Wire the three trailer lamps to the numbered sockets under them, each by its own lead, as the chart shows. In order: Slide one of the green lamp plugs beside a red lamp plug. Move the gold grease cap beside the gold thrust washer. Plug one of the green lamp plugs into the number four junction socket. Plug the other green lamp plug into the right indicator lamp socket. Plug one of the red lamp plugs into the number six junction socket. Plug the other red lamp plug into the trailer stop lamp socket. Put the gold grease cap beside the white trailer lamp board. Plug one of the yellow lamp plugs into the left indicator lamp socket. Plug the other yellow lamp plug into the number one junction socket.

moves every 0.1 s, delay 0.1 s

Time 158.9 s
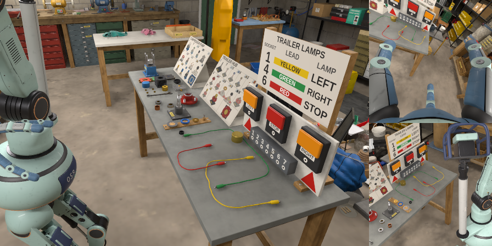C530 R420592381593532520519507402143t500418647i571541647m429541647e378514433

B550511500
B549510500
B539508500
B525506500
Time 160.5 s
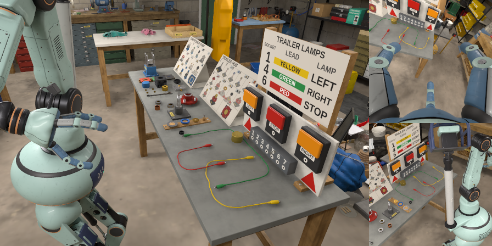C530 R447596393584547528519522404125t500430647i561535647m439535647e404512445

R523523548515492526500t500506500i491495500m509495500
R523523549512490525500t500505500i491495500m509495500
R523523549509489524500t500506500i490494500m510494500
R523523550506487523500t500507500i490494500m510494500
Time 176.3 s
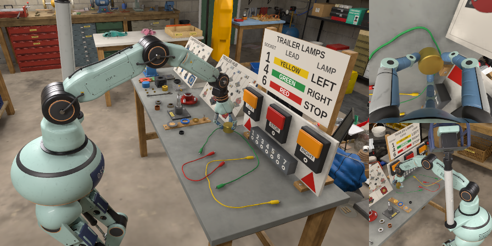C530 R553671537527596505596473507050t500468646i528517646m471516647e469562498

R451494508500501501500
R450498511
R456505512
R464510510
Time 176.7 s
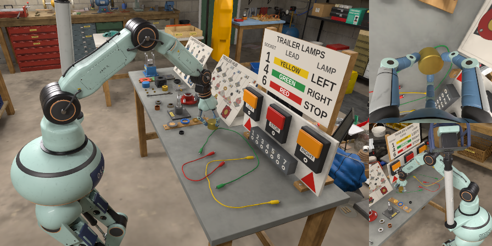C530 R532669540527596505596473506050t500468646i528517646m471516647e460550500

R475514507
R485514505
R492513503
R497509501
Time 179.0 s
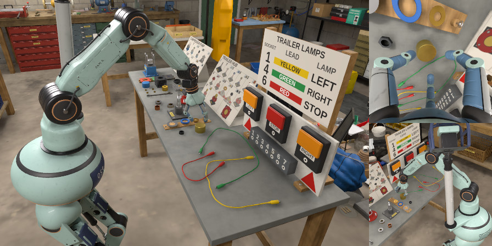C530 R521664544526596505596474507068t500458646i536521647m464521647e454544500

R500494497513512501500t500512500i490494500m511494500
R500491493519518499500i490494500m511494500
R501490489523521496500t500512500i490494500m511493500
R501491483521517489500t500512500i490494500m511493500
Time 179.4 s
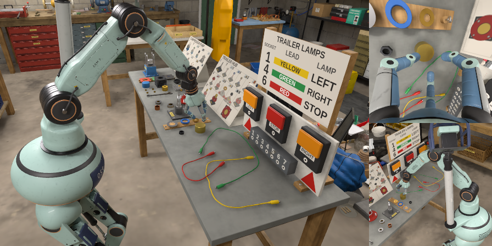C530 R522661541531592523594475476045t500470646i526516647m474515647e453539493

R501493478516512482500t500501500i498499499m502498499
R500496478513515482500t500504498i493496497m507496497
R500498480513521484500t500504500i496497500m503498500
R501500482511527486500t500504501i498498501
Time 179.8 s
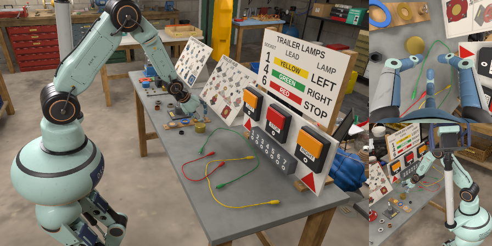C530 R523658532559574531576462447029t500477645i519512645m481511645e450535489

R501502483508531488500t500502501i499499501
R501504484504533488500t500501499i498499499m503498499
R501505486500534487500t500507497i491495497m509495496
R500506487497535486500t500502500i498499500m503499499
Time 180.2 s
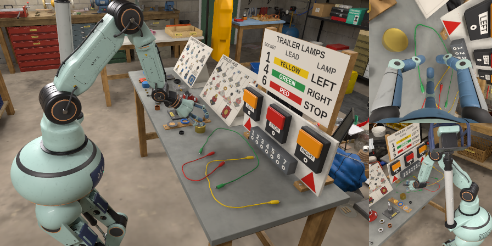C530 R524659524580559501534456417022t500480645i517510645m485508646e451540499

R500507488495534486500t500504499i496498498m505498498
R501508489495534487500t500497502i503502502m495503502
R501509490496535488500
R501509492497535490500
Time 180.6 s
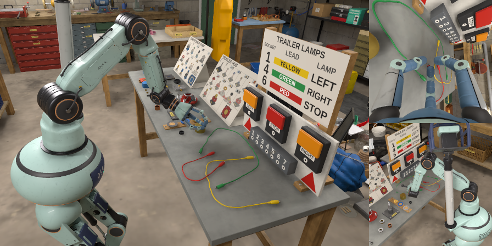C530 R524661516579542455480449417021t500481646i516509646m485509646e453555514

R502509493499535491500m498501501
R502510493501535493500
R502510493503536494500
R503510492505536496500
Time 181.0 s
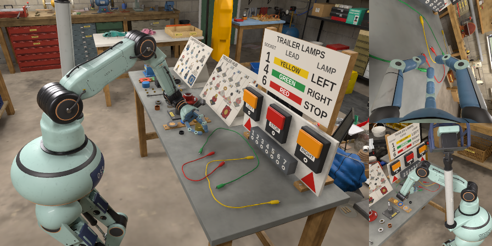C530 R524665511549535420435454440024t500480647i517510647m483510647e459573521

R503511491507535498500
R503511491509534499500
R502512491510533500500
R502512491510529502500
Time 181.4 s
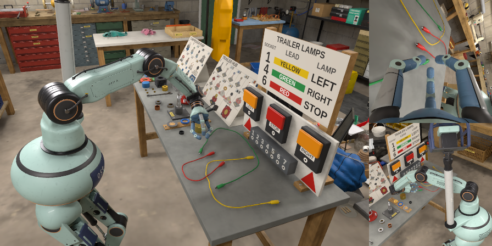C530 R523670507504545411411460476024t500480647i517510647m483510647e467590517

R502512492510524503500
R501510494508517503500
R500508496505511502500
R500505498503506501500
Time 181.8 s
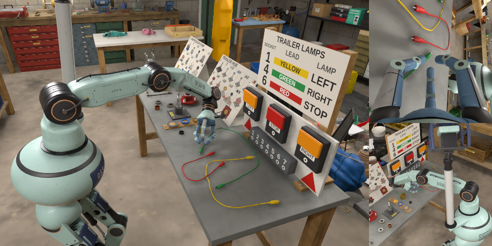C530 R523675505477555420409458497024t500480647i517510647m483510647e472601512

hold
hold
hold
R500500498
R499501495500501500500
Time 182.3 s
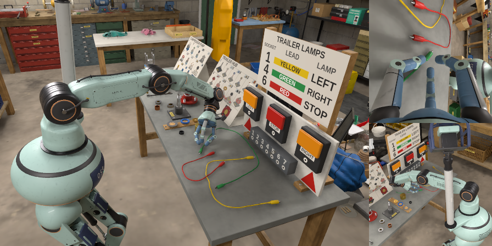C530 R523675504476556420409458498024t500480647i517510647m483510647e473601511

R498501494500502499500
R498501495500502499500
R499501495500502500500
R499502495
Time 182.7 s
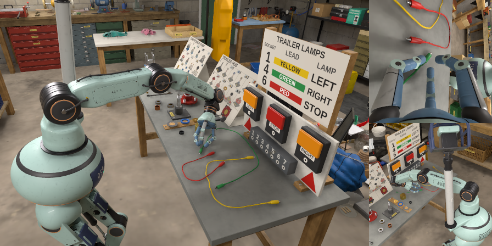C530 R522676502474556421409459501024t500480647i517510647m483510647e473599510

R499502495500501500500
R499502495
R498503495
R498502495
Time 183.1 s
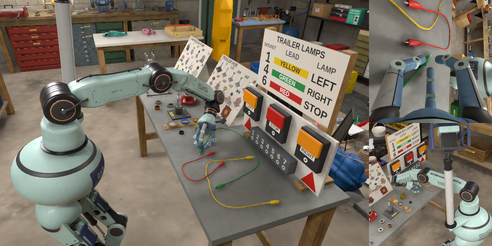C530 R521677499473556421409459502024t500480647i517510647m483510647e474598509

R499503496
R500504497
R500505498
R500505499
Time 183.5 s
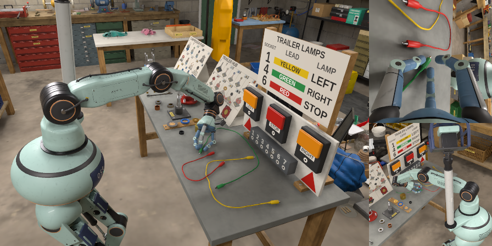C530 R521678498473556421409459502024t500480647i517510647m483510647e474598508

R500505500
R500506500
R500500500
R499499500
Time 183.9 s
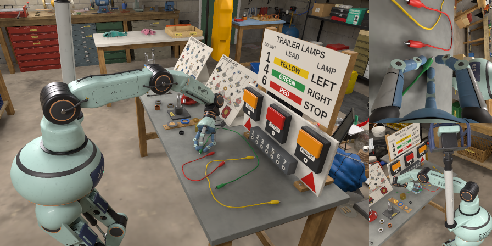C530 R521679498473556421409459502023t500481646i517510647m484510647e474599508

hold
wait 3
R500501500t500505500i496497500m504497500
R499502499
Rt500505500i495497500m505497500
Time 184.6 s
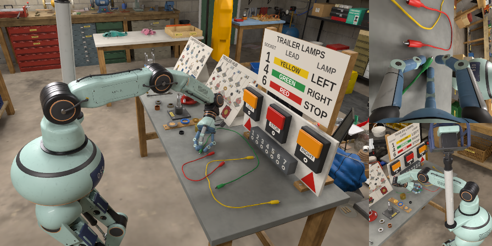C530 R521679498473556421409459502020t500483647i516509647m485509647e474599508

R500501499t500505500i495497500m505497500
R500501499t500502499i497499498m503498498
R499501499t500503498i496498497m505497497
R499501499t500504498i495497497m507495496
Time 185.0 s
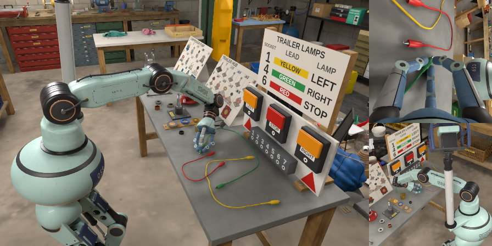C530 R521680498473556421409459502011t500486647i510506646m488508647e474598508

R500501499t500505498m506495497
hold
R500500499m505494497
Rt500504499m505493497
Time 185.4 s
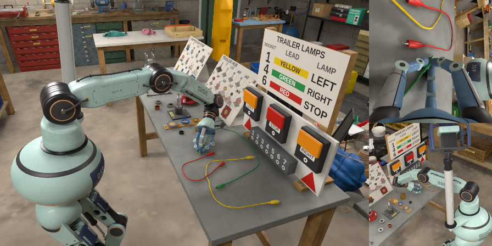C530 R521680497473556421409459502007t500487646i506504644m489509647e474598508

hold
Ri501501501m504494498
hold
hold
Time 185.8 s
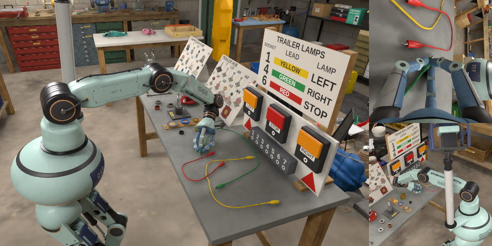C530 R521680497473556421409459502007t500487647i506504644m489508647e474598508

R500500500
R500498500
R500496500
R500494500500499500500
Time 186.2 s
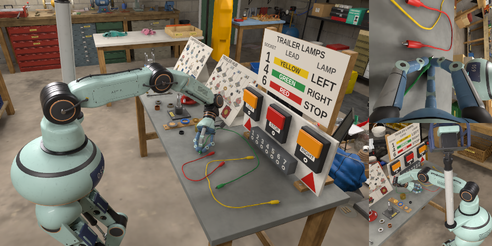C530 R521679497473556421409459502008t500487647i507504644m489508647e474597508

R501492499500494500500
R503491498500488500500
R507490496500481500500
R511490494499475500500
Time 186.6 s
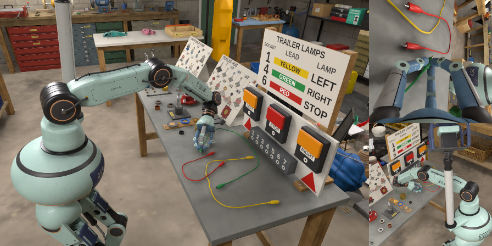C530 R522676496484556419410459490008t500487647i507504644m489508647e472588509

R514491492499474499500
R517492490500473499500
R519493490500473500500
R520494490499474500500i500499500m504493497
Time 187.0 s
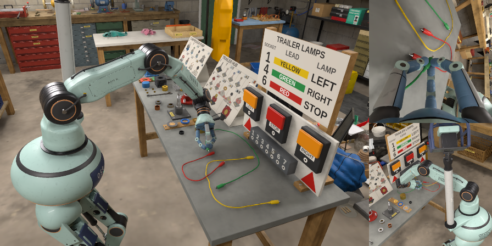C530 R530672492517555418421459455008t500487647i507504644m489508647e469573507

R521495489499474499500i499499499m505492496
R521496488500473499500t500505498
R522496488500473499500
R523496488500473499500
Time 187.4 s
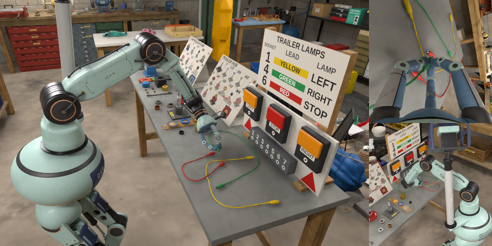C530 R540670488548554431445458428007t500487647i506503644m488507647e468564501

R524497487500474500500
R524498487500474500500
R526498488500473499500
R526498488500473499500
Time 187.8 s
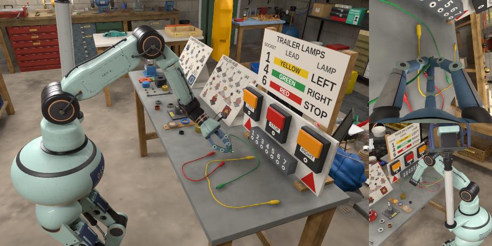C530 R551669484571554455477458412007t500487647i506503644m488507647e469558490

R527498488500473499500
R527498489500474499500
R527499489500474499500
R527499490500475498500
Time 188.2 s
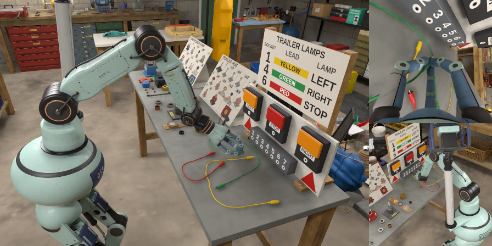C530 R563669480583554486513458410007t500487647i506503644m488507647e473557477

R526500492501476499500
R525500494501477499500
R522500495500481499500
R518500497500485499500
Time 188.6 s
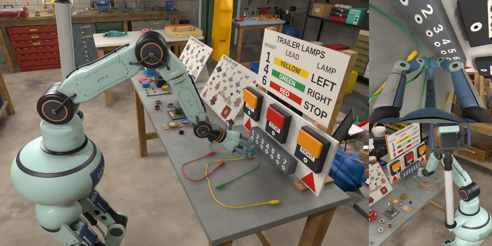C530 R573669478583554515542458420007t500487647i506503644m488507647e476561465

R513501499501489499500
R509500500501492499500
R505500500t500504498i501501501m504495498
R502500500500498500500
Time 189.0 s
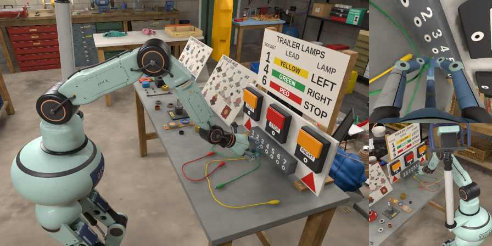C530 R578670478580553527553458427007t500487647i506503644m488507647e478564462

hold
hold
R505499503499501503500
R509500506498502506500
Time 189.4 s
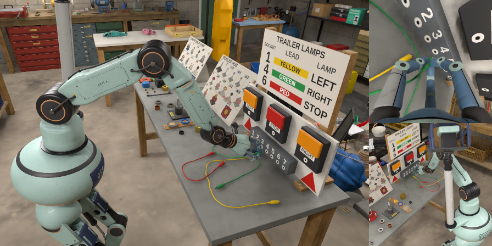C530 R578670478580554528554458427008t500486647i507504644m488507647e478564462

R509500505498502505500
R506500503
R504499501
R503499501
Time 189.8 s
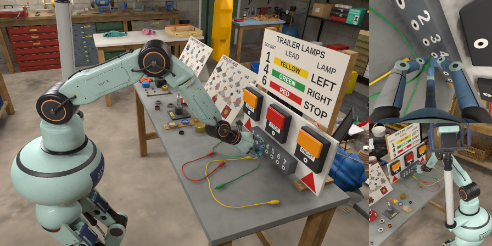C530 R582670480577559525555459427008t500486647i507504644m488507647e478565463

R503500501
R503501501
R502500501
R502500501
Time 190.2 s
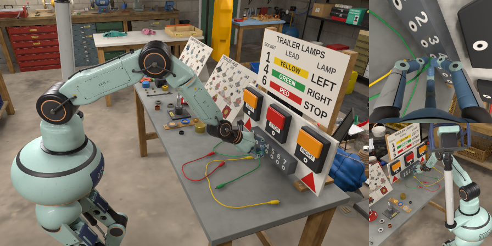C530 R583670481577559525555459427008t500486647i507504644m488507647e478565464

R503500501
hold
hold
hold
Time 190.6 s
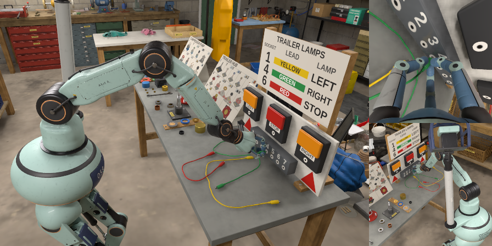C530 R583670481577559525555459427008t500486647i507504644m488507647e478566464

Rt500505498i499499499m506494496
R502500501
hold
hold
R502500500
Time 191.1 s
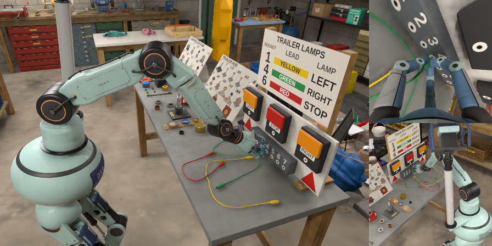C530 R583670481577559525555459427008t500486647i506503644m488506647e478566464

hold
hold
R501501500501500499500t500504498m505496497
R500501500501500498500t500501499m502499499
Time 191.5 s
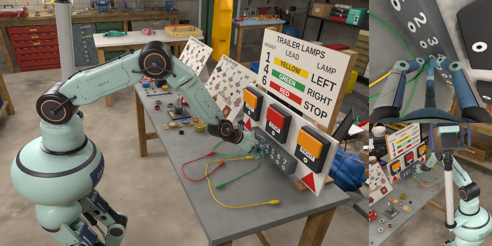C530 R583670481577559525555459427008t500486647i506503644m488506647e478566464

R499502500503500492500t500499500i501501500m499500500
R498503500505499486500t500497500i503502500m497501500
R498505498505499483500t500495500i505503500m495502500
R498506498505499483500t500495500i507504502m496503500
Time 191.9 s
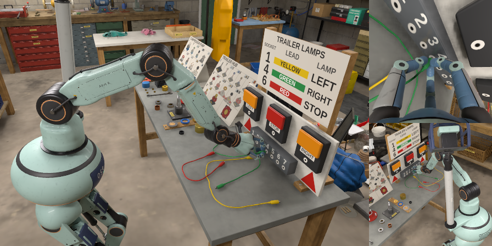C530 R583670481584546529549456425012t500484647i507504644m486507647e480570462

R497508499506499483500t500497500i507504503m498502500
R497508499506500484500
R498505499503500489500t500501500i504502502
R499502499
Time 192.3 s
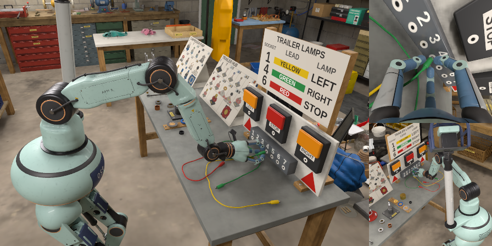C530 R582673481592523532539452422022t500480647i514508646m483510647e484581461

hold
hold
hold
R500503502t500506500i495497500m505497500
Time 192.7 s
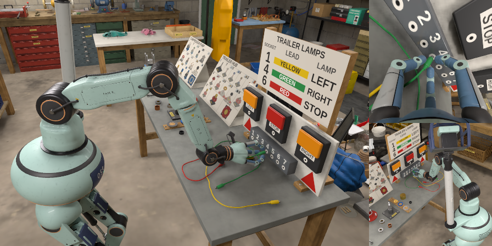C530 R582673480592521532538451422022t500481647i516509647m483510647e484581461

R500506503
R501505502t500506500m505497500
Rt500506499i495497499m506497499
Rt500502499i498499499m503499499
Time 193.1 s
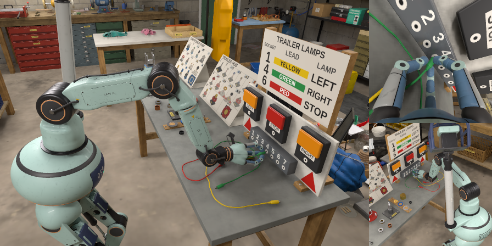C530 R582674481592521532538451422013t500487647i512507647m487507647e484583461

Rt500510494i487493492m513493492
R500498499t500518489i477487484m523487484
R500496498
R501496499t500516491m521487485
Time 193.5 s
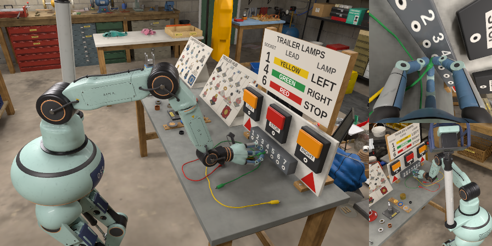C530 R582674481592521532538451422008t500489646i511506646m489507646e484582461

R503497500i479489486
R505497501t500516491i478489485m522487484
R507498502t500519489i476487482m525486482
R507498502t500521487i473486479m527484479
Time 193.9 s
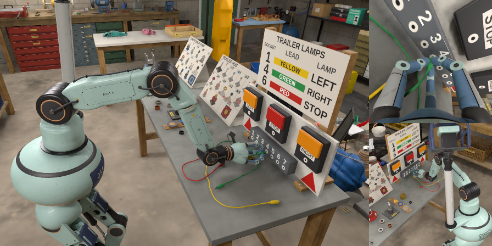C530 R583673481592521532539451422008t500489646i510505646m489506646e484582461

R507498502t500522487i472486478m528484478
hold
hold
R504499501
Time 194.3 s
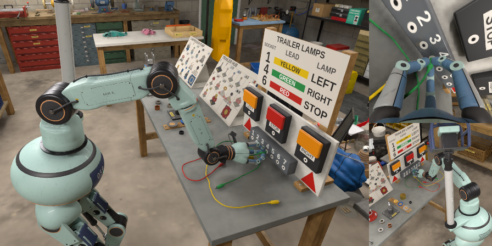C530 R584673481592521532539451422007t500490645i510505645m489506646e484582462

R501499500
R499499499
R498499499
hold
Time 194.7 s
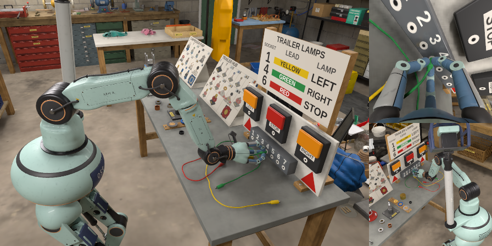C530 R584673481592521532539451422007t500490645i510505646m489506646e484582461

hold
R499499499
R501499500
R503499500
R504499501
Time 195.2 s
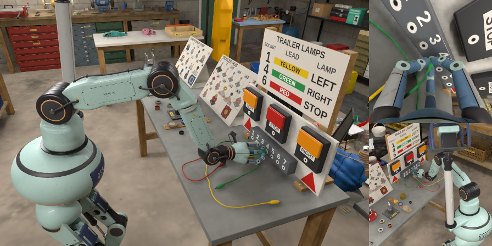C530 R584673481592521532539451422007t500490645i510505646m489506646e484582461

R506499501
R507499502
hold
R504499501
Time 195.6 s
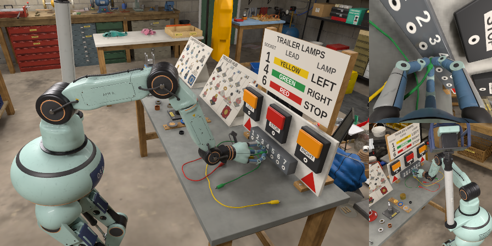C530 R584673481592521532539451422007t500490645i510505645m489506646e484583462

R502499500
R499499499
R497499499
R496499498t500521487i472487479m528483478
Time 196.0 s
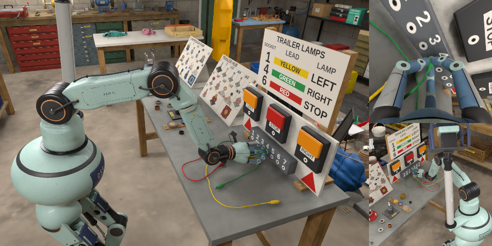C530 R584673481592521532539451422007t500490646i510505646m489506646e484582462

hold
hold
R498500499t500516491i478490485m522486484
Rt500506498i492496496m508495496
R497500499t500499500i501500500m499500500
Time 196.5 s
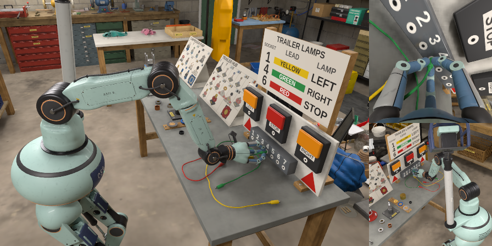C530 R584673481592521532538451422007t500489646i510505646m489507646e484582461

R495500498t500497500i503502500m497502500
R491499496t500495499i504503499m496502499
R487496495t500490499i509506499m492505499
R483489494t500490500i508505500m493504500
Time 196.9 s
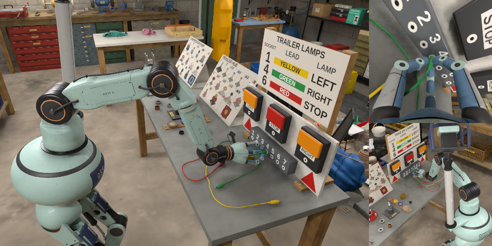C530 R581672480592521532538451422015t500485646i513507646m486508646e483580461

R480483494t500493501i506504501m495503501
R481478494t500498501
R484476495
R491484497
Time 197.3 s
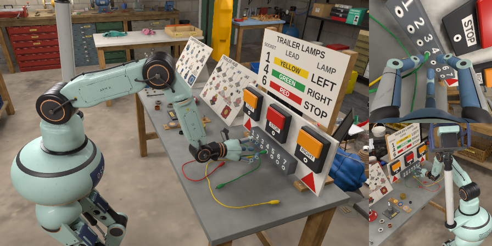C530 R573664477592521532538451422031t500477646i520511646m480512647e480569459

hold
hold
hold
R494499496497502506500
